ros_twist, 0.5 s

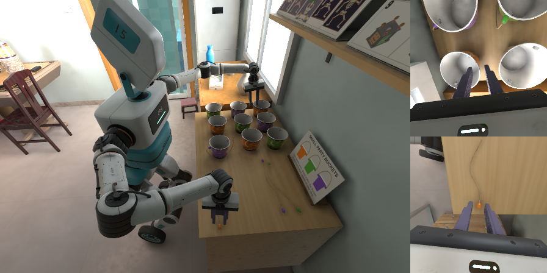R 463 -301 45, 0 -5 -100, 99 11 0, 32. L 591 527 98, 15 4 -99, -95 -27 -15, 33. Base. Camera 497 -629 799, -17 73 -67, 98 20 -4

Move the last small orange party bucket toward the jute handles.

right_twist: {linear: {x: 0.000, y: 0.000, z: 0.000}, angular: {x: 0.00, y: 0.00, z: 0.00}}
right_gripper: {position: 0.032}
left_twist: {linear: {x: 0.000, y: 0.000, z: -0.015}, angular: {x: 0.00, y: 0.01, z: 0.00}}
left_gripper: {position: 0.004}
cmd_vel: {linear: {x: 0.000, y: 0.000}, angular: {z: 0.000}}
